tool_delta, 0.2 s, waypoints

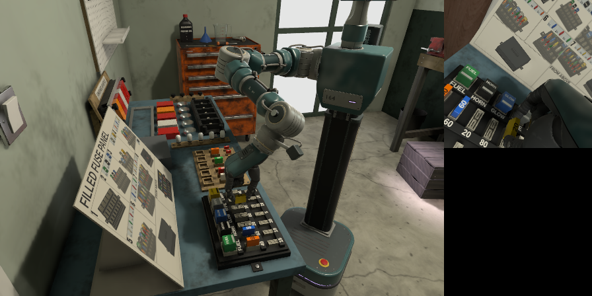R 46 462 548, -1 100 0, -97 -1 -22, 13, tips 16 27 124, 16 65 125, 6 45 63, -10 43 56, -22 42 51. Camera 556, 0 51 86, 100 0 0

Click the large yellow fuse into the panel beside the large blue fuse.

R546500514499501500487t501522493i503479493m500499501r500499500l500500500
